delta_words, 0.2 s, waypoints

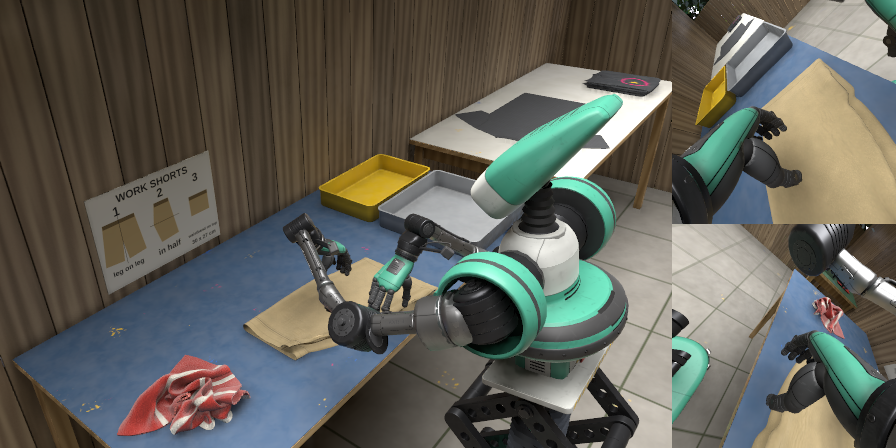R 123 937 1196, -1 100 0, -71 -1 -71, 67, tips 15 6 124, 21 88 126, 4 88 125, -12 89 122, -28 91 109. L -27 935 1344, 0 100 0, -70 0 -72, 68, tips 15 -6 125, 21 -88 126, 4 -88 125, -12 -89 122, -27 -87 110. Base. Camera 1035, -1 50 87, 100 3 0

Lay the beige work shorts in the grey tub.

R right 0t500499500i500500500m500500500r500500500l500500500 L right 0 close 1t500500500i500500500m500500500r500500500l499496499 B533495500
